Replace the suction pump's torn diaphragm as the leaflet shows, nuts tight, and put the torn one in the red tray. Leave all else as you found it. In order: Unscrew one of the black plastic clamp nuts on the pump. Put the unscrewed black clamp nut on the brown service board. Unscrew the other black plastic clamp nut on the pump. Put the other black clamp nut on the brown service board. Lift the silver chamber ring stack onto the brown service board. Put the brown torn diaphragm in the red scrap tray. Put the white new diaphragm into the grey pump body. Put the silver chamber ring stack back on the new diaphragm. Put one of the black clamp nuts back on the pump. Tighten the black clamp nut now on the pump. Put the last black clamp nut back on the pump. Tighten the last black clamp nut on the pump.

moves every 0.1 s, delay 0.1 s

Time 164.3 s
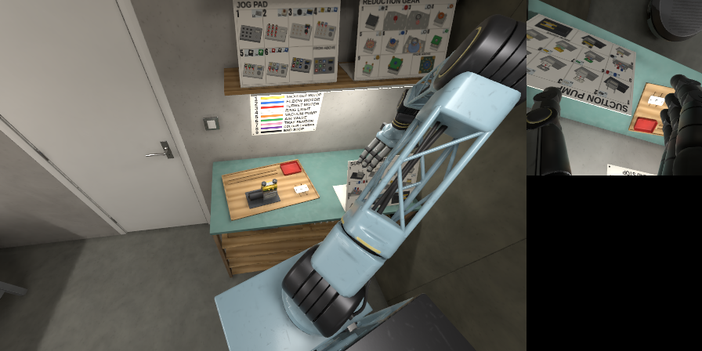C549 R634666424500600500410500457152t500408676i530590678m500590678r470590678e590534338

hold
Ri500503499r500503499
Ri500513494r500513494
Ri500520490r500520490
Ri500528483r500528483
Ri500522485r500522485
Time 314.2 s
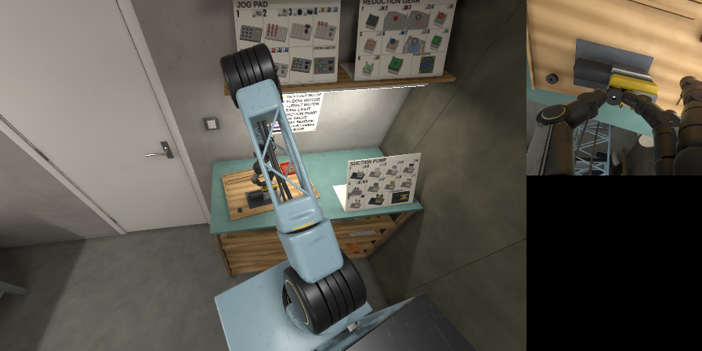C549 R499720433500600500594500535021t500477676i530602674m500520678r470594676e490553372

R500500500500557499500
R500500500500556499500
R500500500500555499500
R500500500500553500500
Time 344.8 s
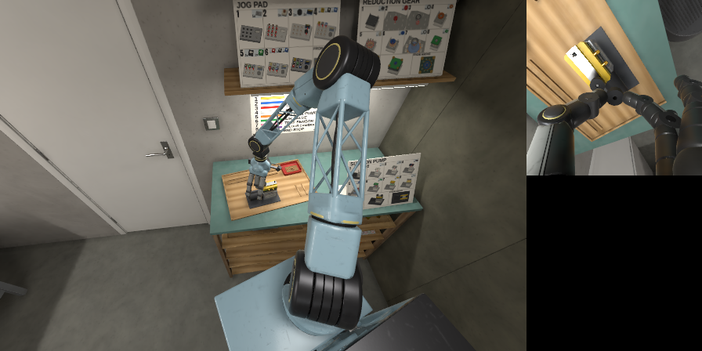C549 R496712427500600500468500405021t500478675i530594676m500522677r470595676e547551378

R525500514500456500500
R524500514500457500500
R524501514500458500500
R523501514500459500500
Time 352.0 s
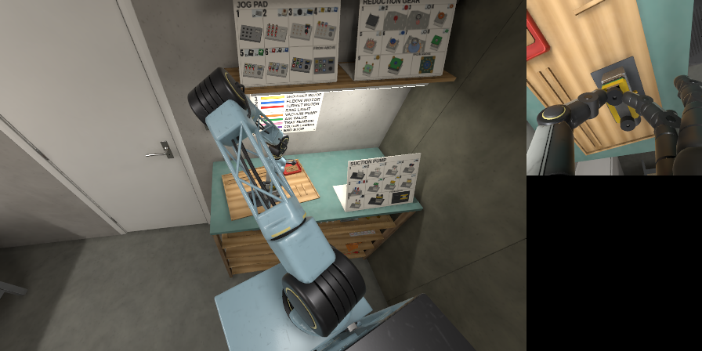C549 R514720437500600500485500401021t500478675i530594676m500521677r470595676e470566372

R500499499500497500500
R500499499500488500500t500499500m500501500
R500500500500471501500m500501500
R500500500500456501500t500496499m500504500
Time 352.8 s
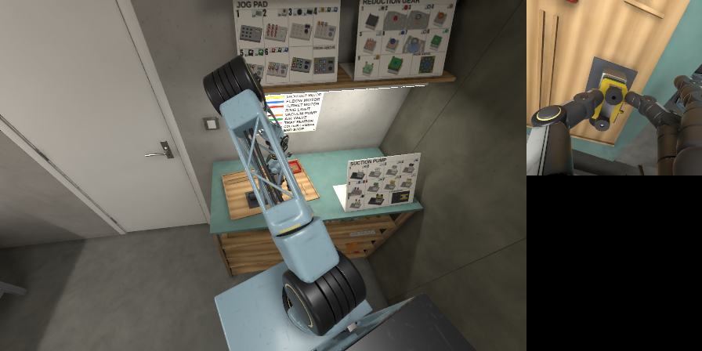C549 R514720437500600500554500416032t500472675i530594676m500526677r470595676e480560373

R501500500500446501500t500499501i500517491m500501501r500522486
R500500501500444501500i500516489r500518487
R500500500500443500500i500514490r500511491
R500500499500443500500i500511491r500508494
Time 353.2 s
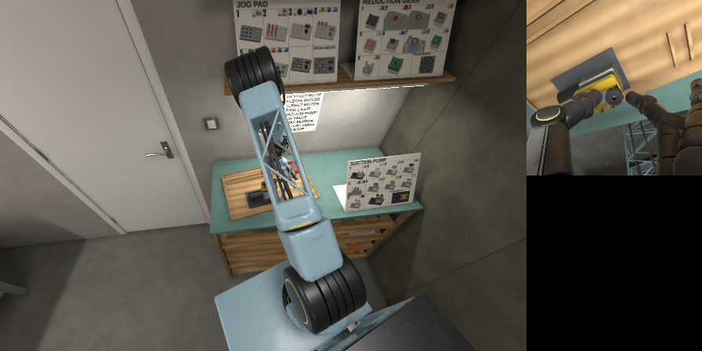C549 R514720437500600500599500487035t500470676i530615665m500528678r470618662e492555375

R500499500500443500500i500507494
R500500500500442501500r500502498
R500500500500442501500i500502498
R501500499500441500500r500501499
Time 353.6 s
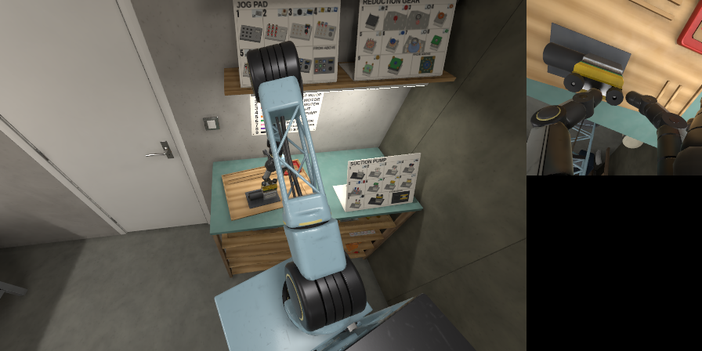C549 R514720437500600501577500563035t500470676i530623658m500528678r470623658e504552377

R500499500500441500500
R500500500499441500500
R500500500499441500500
R501500500499440501500
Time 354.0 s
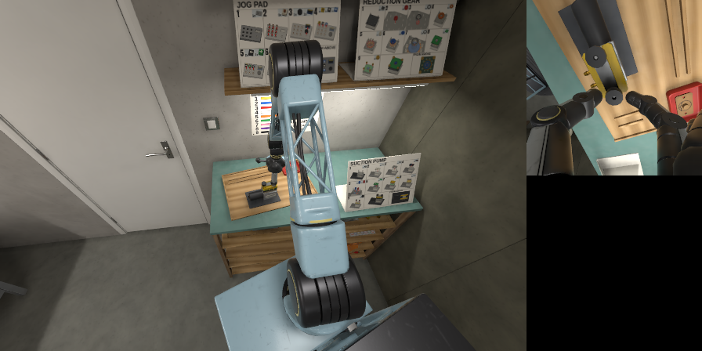C549 R514720437501600500505500600035t500470676i530624657m500528678r470625657e516551378

R500500499500440501500
R501500500500441501500
R500500500500441500500
R500500500500441500500
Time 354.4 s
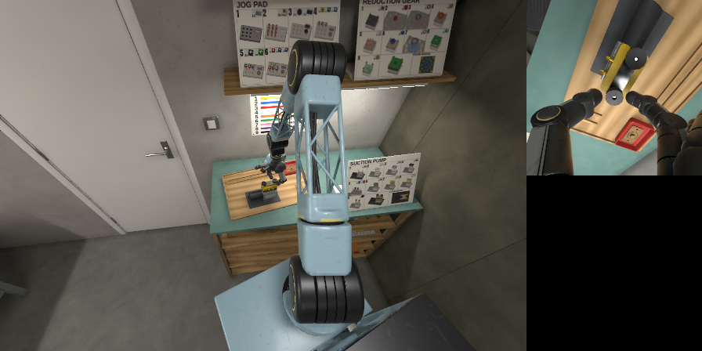C549 R514720437500600500428500570035t500470676i530624657m500528678r470625657e529551379

R500500500500441500500
R501500500500441500500
R500500500500441500500
R499501500500442501500
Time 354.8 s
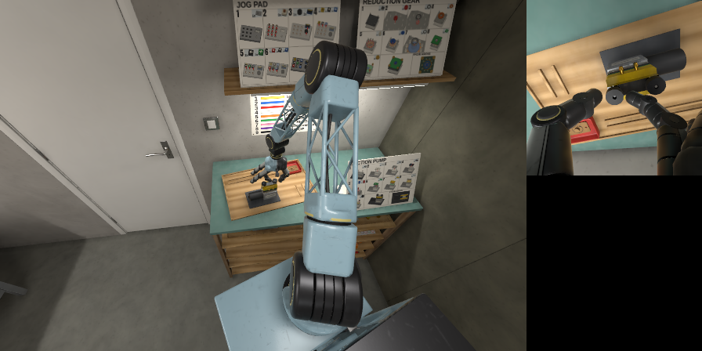C549 R514720437500600501400500493035t500470676i530624657m500528678r470625657e541553380

R500500500499443501500
R501500500500445500500
R500500500500446500500
R499501499500447500500
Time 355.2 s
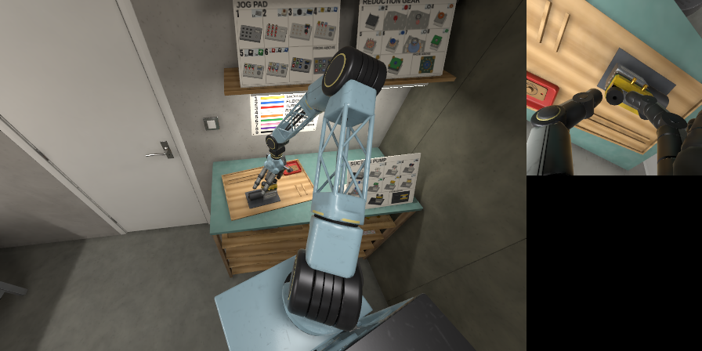C549 R514720437500600500428500430035t500470676i530624657m500528678r470625657e554557381

R500500500500448500500
R501500500500449500500
R500500500500450501500
R499500500500451501500
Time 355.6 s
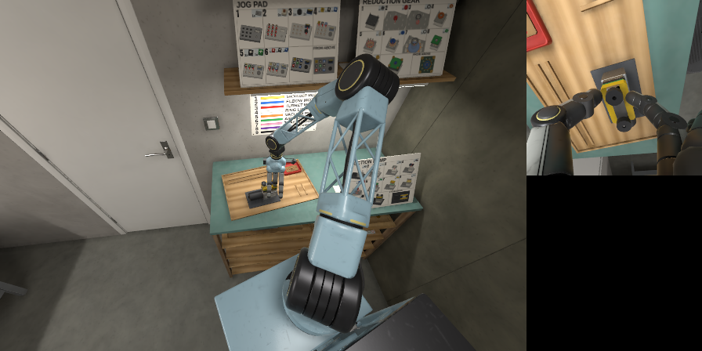C549 R514720437500600500503500400035t500470676i530624657m500528678r470625657e564562381

R500500500500452500500
R500500500500453500500
R499501500500467500500
hold
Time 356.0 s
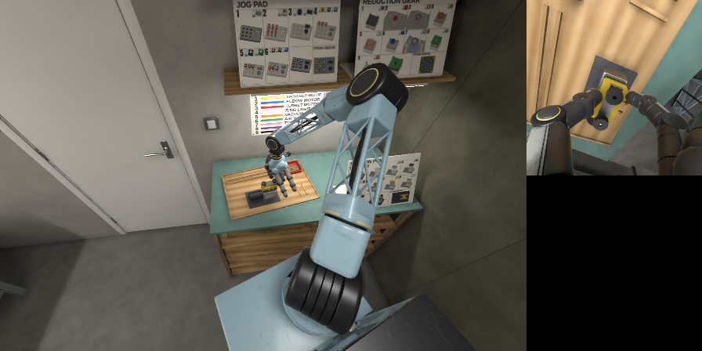C549 R515720437500600500565500424035t500470676i530624657m500528678r470625657e573568381

hold
hold
hold
Rt500503500m500496500
